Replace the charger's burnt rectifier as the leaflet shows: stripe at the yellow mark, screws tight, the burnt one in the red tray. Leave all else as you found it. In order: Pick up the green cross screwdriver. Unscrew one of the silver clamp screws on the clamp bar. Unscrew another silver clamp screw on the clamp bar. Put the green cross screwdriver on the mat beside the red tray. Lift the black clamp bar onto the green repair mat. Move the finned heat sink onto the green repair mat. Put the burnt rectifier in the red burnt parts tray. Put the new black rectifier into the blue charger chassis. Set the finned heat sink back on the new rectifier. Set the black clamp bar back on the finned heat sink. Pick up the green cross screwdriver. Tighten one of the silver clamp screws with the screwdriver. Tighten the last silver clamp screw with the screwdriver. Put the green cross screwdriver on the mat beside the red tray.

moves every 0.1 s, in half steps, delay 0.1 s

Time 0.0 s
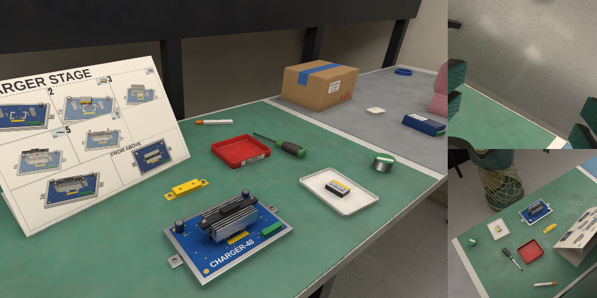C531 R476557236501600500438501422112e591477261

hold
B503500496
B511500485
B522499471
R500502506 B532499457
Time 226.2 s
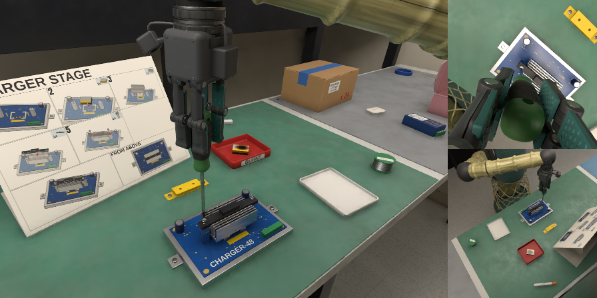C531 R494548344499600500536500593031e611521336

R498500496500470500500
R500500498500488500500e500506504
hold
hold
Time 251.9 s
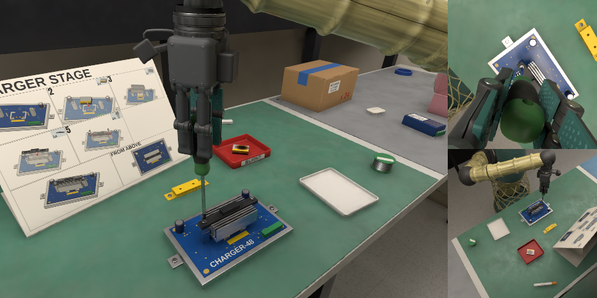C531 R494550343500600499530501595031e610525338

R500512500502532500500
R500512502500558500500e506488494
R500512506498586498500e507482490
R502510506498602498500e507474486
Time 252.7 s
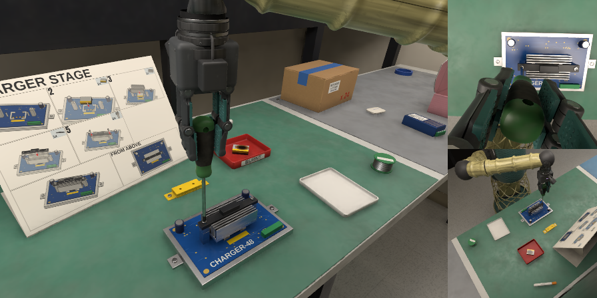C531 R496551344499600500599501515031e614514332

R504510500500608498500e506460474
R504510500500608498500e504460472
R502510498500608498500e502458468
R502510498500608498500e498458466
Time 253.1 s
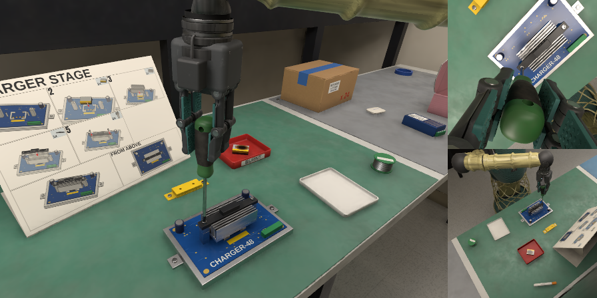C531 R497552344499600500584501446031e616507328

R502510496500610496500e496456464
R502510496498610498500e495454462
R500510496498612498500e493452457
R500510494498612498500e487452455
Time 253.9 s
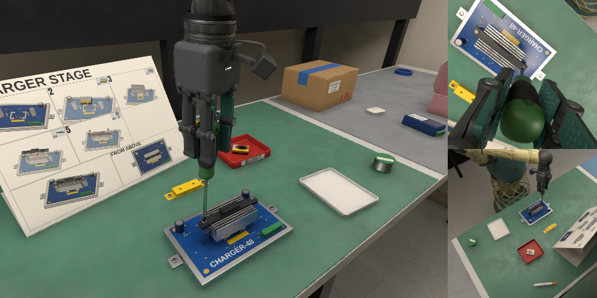C531 R497552342499600500438499422031e613487309

R494510496498618498500e464452437
R492510497498618498500e456454433
R492510499498618496500e450458431
R492510499498620498500e447462428
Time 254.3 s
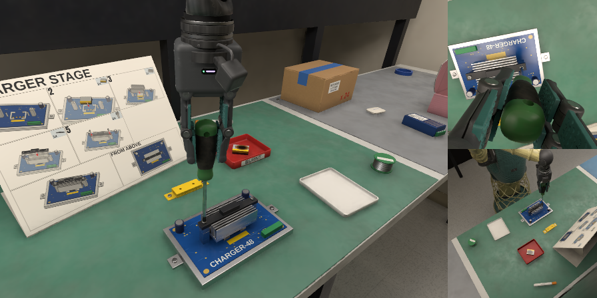C531 R497552341499600500400499497031e607477296

R494512502498620498500e445464426
R496512504498618498500e439468426
R496512504498618496500e433474425
R498512504498618496500e429480423
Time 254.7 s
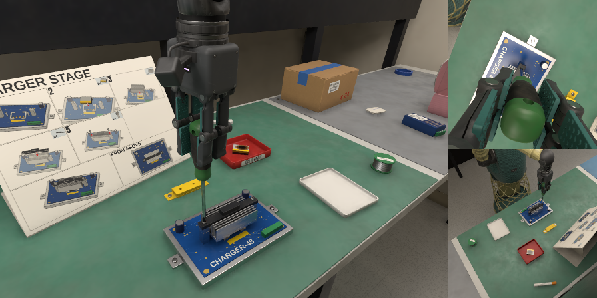C531 R495552342498600500436499576031e596469280

R500512504500618496500e425486423
R500512504498618496500e423492427
R500512506498606496500e426498435
R500512504500576496500e443502452
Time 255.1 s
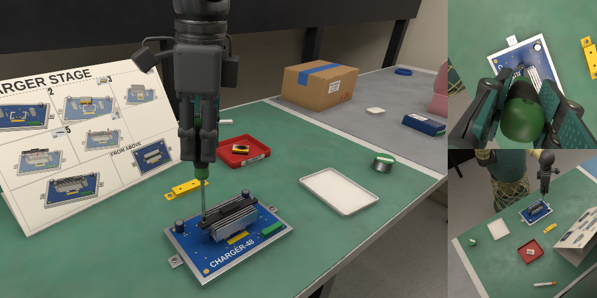C531 R495552343498600500528501596031e579465262

R500512500500544496500
R502512500500520498500
hold
hold
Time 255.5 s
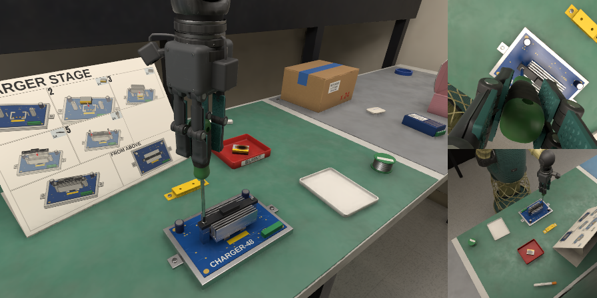C531 R495552343499600500554500584031e575465258

R500508500
R500504500
R500496500498492496500
R500490498500478498500
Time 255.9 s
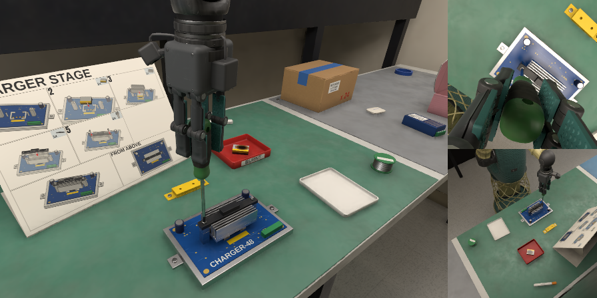C531 R495551343499600500554500584031e575465257

R502488496500446498500
R500492494500414498500e553500552
R500496494500396500500e566504566
R502500494498390502500
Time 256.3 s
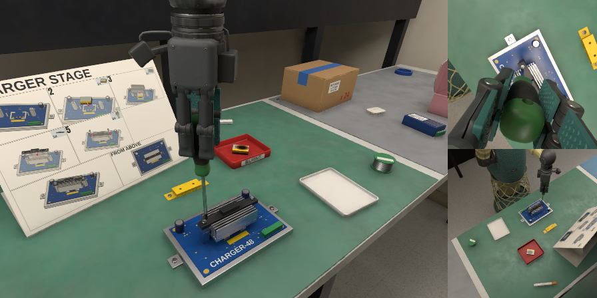C531 R495550342501600500508500600031e581465263

R505498492500390502500e565516570
R505498492500390500500e563520572
R506500494500390500500e557524574
R506500498500388500500
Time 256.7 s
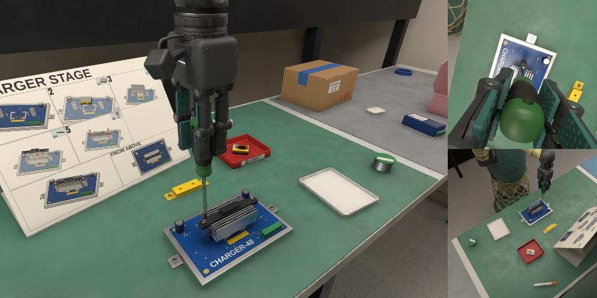C531 R496550341500600500430500572031e595468278

R506500498500388500500e549536571
R506500500500388500500
R508500503500390500500e540542569
R506500502500388500500e538546569
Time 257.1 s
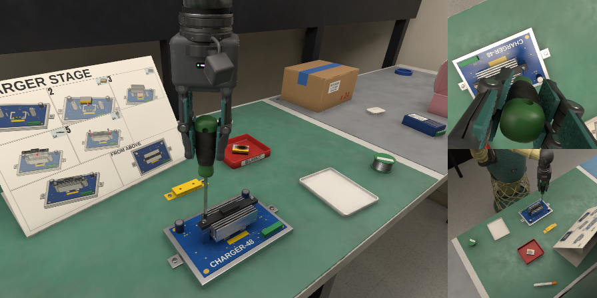C531 R497550341500600500400500495031e606475294

R506500504500388500500
R504500506500388500500e524548560
R502500506500388500500
R501502508500388500500e514550555
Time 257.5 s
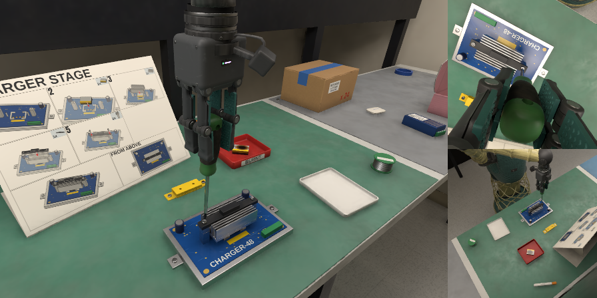C531 R498550342500600500439500421031e613485307

R499500508500388500500e511552553
R498500506500388500500e507550549
R496500506500392500500
R496500506502392500500e499546540
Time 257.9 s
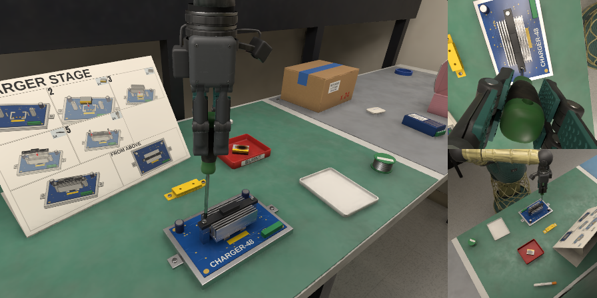C531 R498550344500600499529499404031e616498321

R494500504502394500500
R494500504500394500500e494544534
R492500501500394500500
R492502501500392500500e490544531
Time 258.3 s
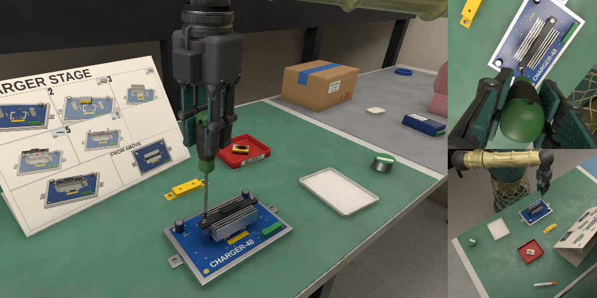C531 R497550345500600500589500454031e615508328

R492500499500392500500e490542529
R492500497500392502500e488540525
R492500495500392502500e488538523
R492500493502394500500e487536521
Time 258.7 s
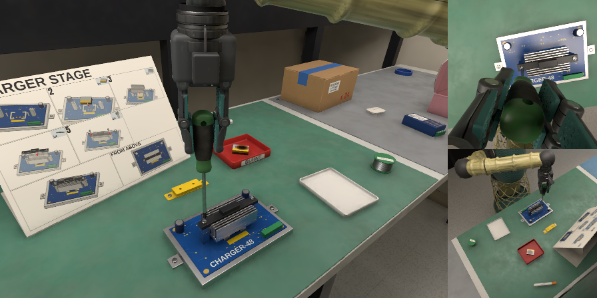C531 R495550345500600499597501525031e613515333

R492500493502394500500e487534519
R495500492500392500500e487536519
R496500494500408500500e491528515
R498500496500438500500
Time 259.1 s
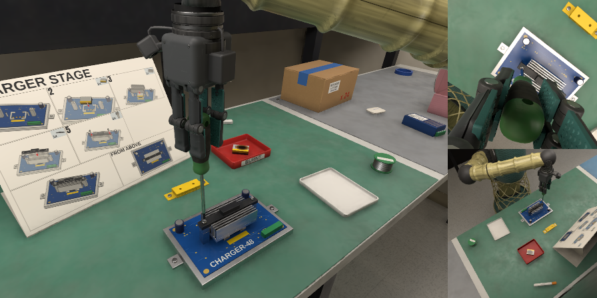C531 R494550344500600500544500590031e610524338

R500500496500466500500
hold
hold
R500500500500500500500
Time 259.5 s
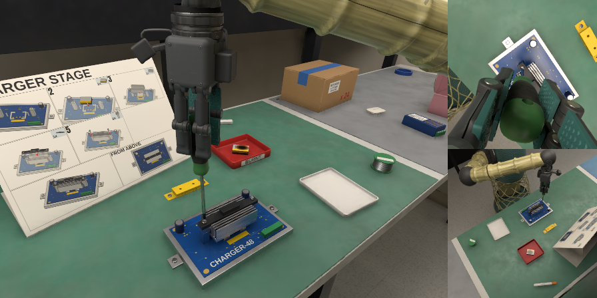C531 R494550343500600500530500595031e610525339

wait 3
R500502500
R500506500
R500508500500504500500
R500512500500520500500e502504502
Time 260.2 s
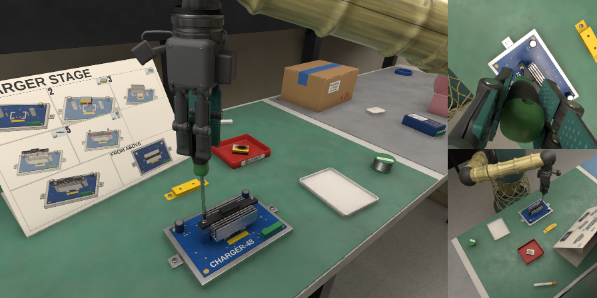C531 R494551343500600500530500596031e610525339

R500512500500540500500e504498498
R502512502500570498500e507484492
R502512504498596498500e509474487
R504510504498606498500e509468483
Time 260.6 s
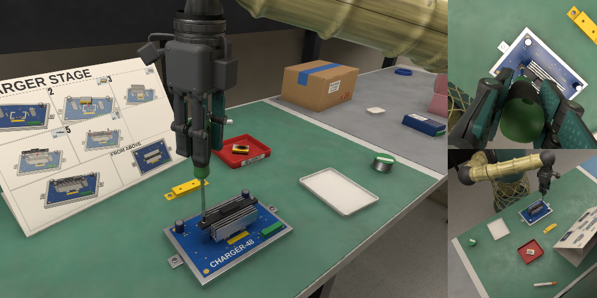C531 R494552344499600500558500582031e611524338

R504510502498608498500e507466480
R504510500498608498500e507466478
R502510500498608498500e505464478
R502510498496610498500e504462476
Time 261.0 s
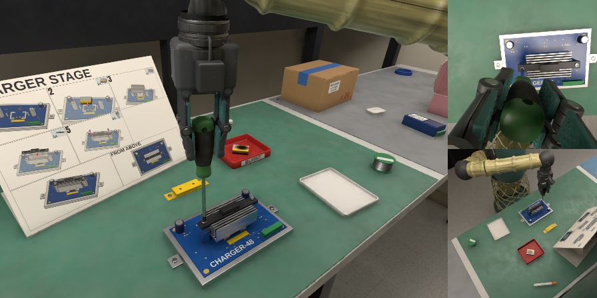C531 R495552344499600501599501515031e614516334

R502510498496610498500e504462474
R500510496498610498500e502462472
R500510496498610498500e500460470
R498510498498610500500e498460468
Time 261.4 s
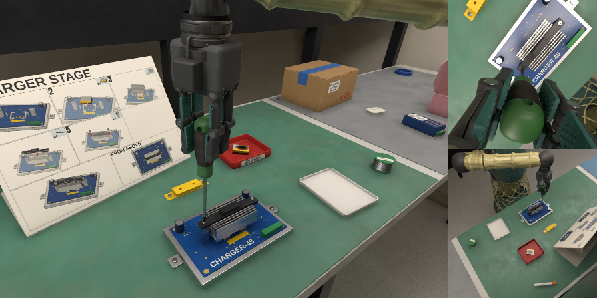C531 R496552344500600501571501430031e615505326

R498510498498610500500e498460468
R498510498498612500500e496458464
R498510498498614500500e493454459
R498510498500614500500e491454455
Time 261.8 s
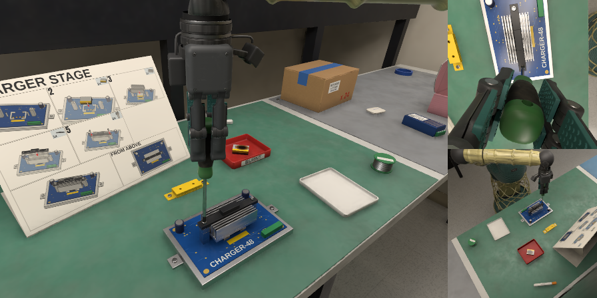C531 R497552344500600500508500400031e614498320

R498510500500616500500e487452453
R498510500500616500500e483452449
R498510500500614498500e480452445
R498510500502598498500e479458449
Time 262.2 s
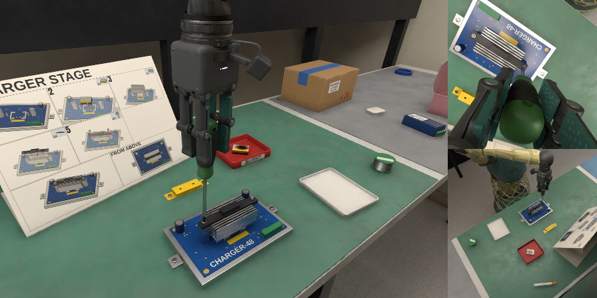C531 R497552343499600499430499429031e612488310

R498510500502570498500e482470463
R500510502502542498500
hold
hold
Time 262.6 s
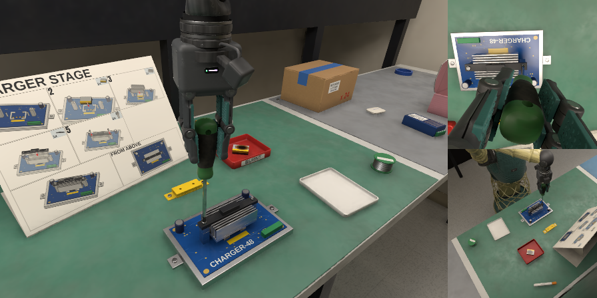C531 R497552343499600499404499473031e609481302

R500504502
R500498504
R503480510
R509462523504502500500
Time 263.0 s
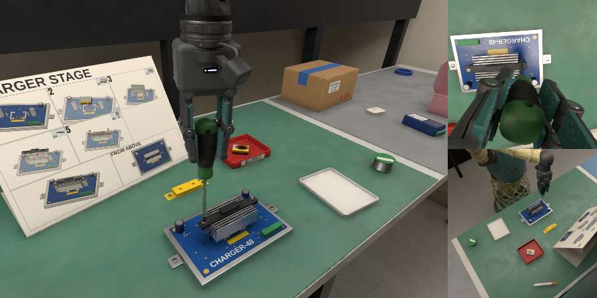C531 R497552343500600499403499474031e609481302

R523456552510496501500
R535458576516492501500e520504507
R536496593514488503500e526520528
R539512609512486505500e530526532
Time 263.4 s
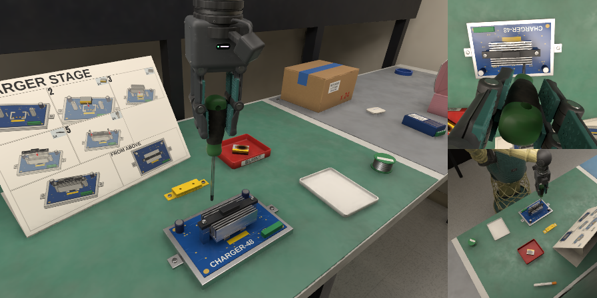C531 R501545353499600504404500472031e612482303

R543510609512486505500e532528532
R545504603514486505500e530530532
R543506605514484505500e532530532
R545512609514484505500e530532532
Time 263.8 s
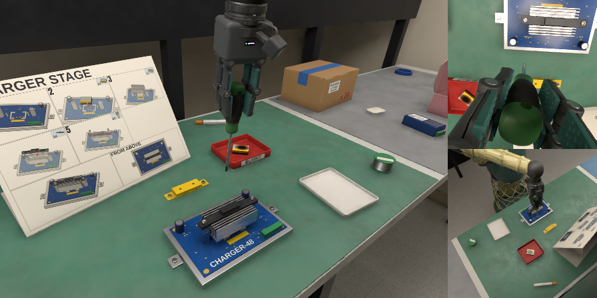C531 R511548379494599513408500460031e619490312

R547512609514486505500e530534534
R547508607514486507500e530538534
R547510609514484507500e528540534
R549512611514486507500e526542534
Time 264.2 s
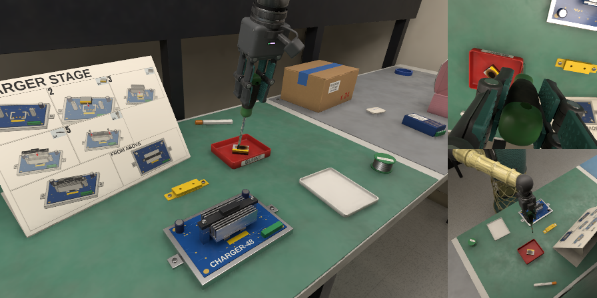C531 R520550400489597520413500451031e624496318

R549512611512486507500e520544533
R549510611513486509500e518548535
R551512614513486509500e516552537
R551514612511486509500e509554539
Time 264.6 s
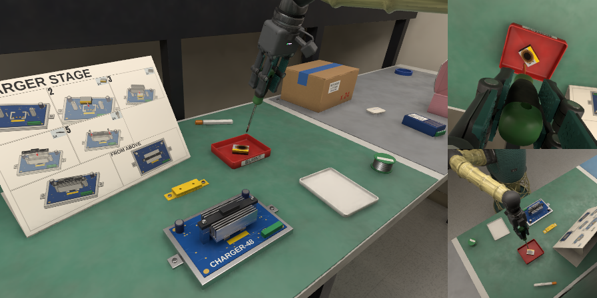C531 R531552424481595526419500442031e628506326

R545522601512486507500e506554536
R537532583510490507500
R521546549508494505500
R509560521
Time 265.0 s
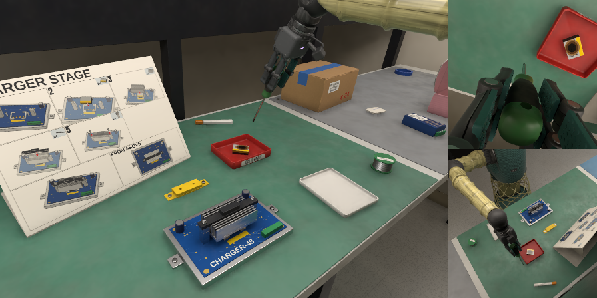C531 R541559448472591530425499434031e630519335

R504562502
R507554492498500498500
R515542481492500495500
R522534471491500491500e518506501
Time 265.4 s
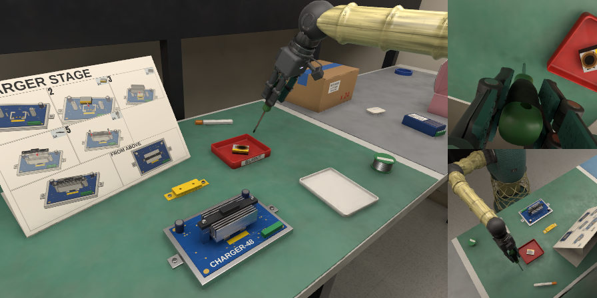C531 R543571449473591531425500434031e632521335

R526536468487500489500
R528542472485500487500
R526544472485500485500
R524542470485500487500
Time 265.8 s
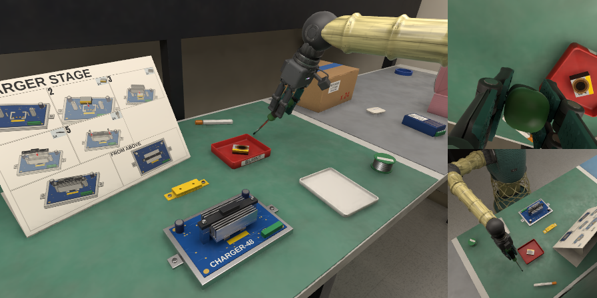C531 R549579442479595523425500433031e637522335

R522544471485500487500
R522548475485500487500
R517552479485500487500
R515554481485500487500e489520513
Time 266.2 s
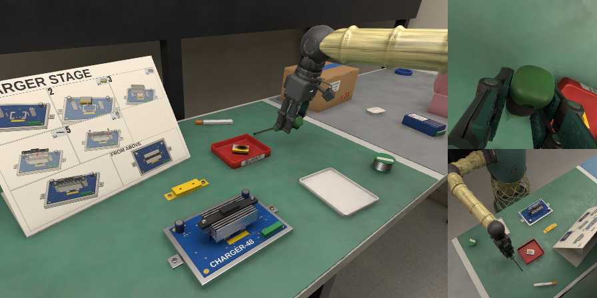C531 R553587436487598515425500433031e637522335

R513552485487500487500e487522515
R511552487487500487500
R509550491487500487500
R504542494487500489500
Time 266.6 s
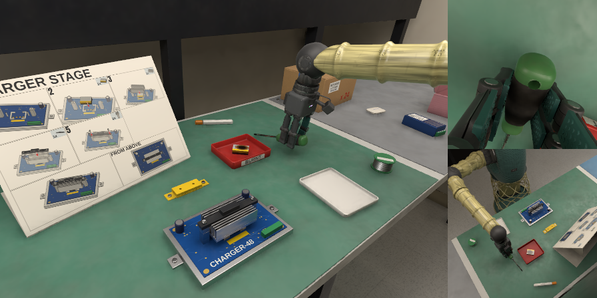C531 R556599433494600506425500433031e636526338

R500526496491500491500
R500516496
hold
hold
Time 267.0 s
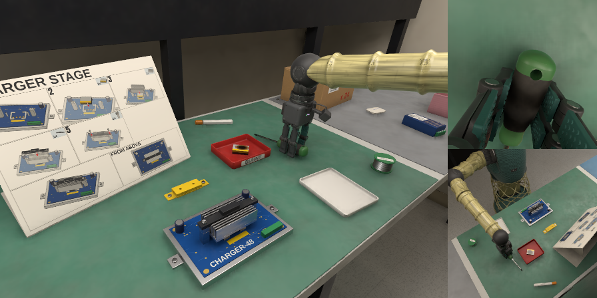C531 R557604432499600502425500434030e633528339

hold
R500502500496500498530
hold
hold
hold
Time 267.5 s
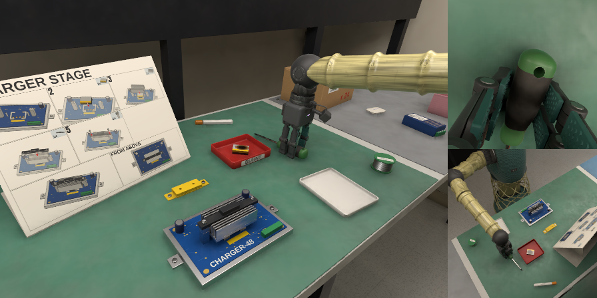C531 R557605432499600501425500434058e632529339

R498498500
hold
hold
R500494498
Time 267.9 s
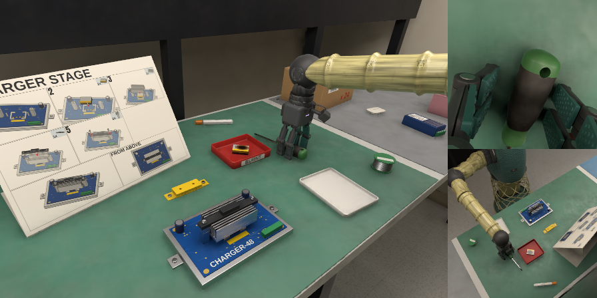C531 R557605432500600500425500434060e632529339

R500482498
R498468498
R496452496e496486494
R494436494e497482492
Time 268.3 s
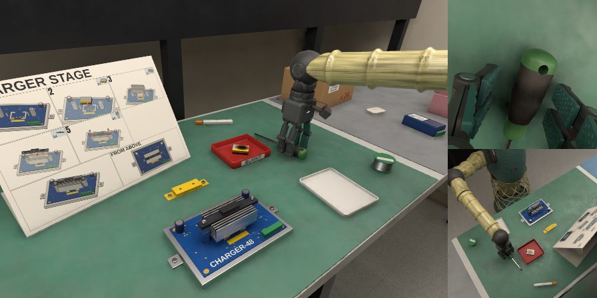C531 R557602432500600500425500434060e632527339

R491422485e495472488
R484412473e495460480
R480414467e493460480
R480422469e493464482
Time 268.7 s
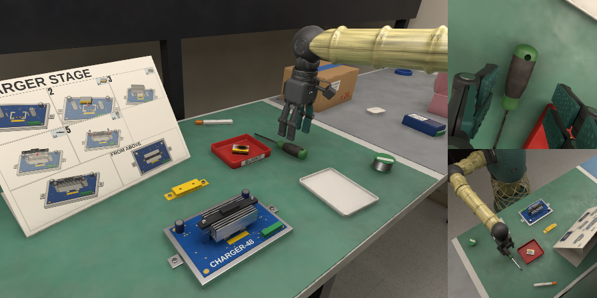C531 R555586429499600500425500434060e631521335

R485444477e493474486
R491468485e495486492
R496488494
hold
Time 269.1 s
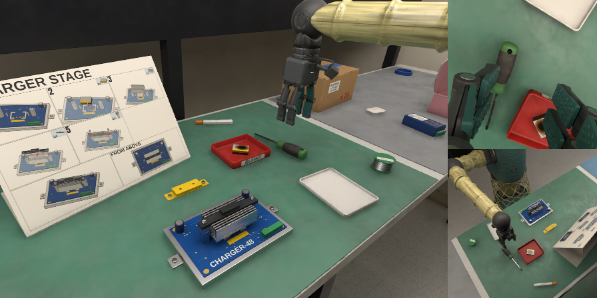C531 R552573423500600500425500434060e630515332

hold
hold
hold
hold
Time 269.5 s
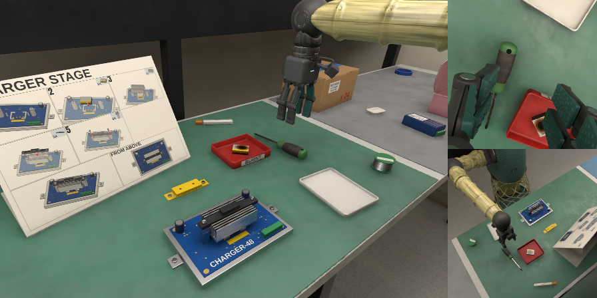C531 R552573424500600500425500434060e630515332

hold
hold
hold
hold
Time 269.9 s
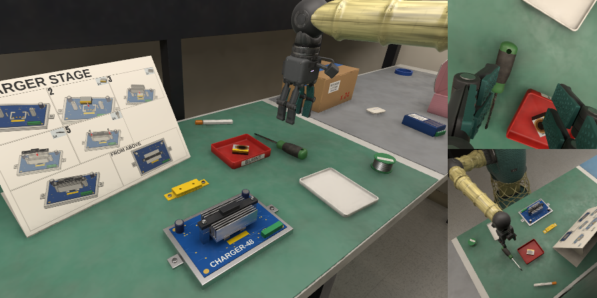C531 R552573424500600500425500434060e630515332

hold
hold
hold
hold
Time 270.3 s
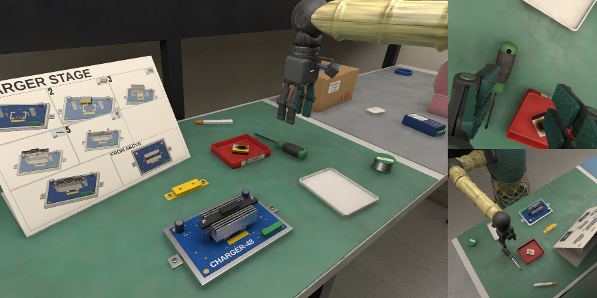C531 R552573424500600500425500434060e630515332

done
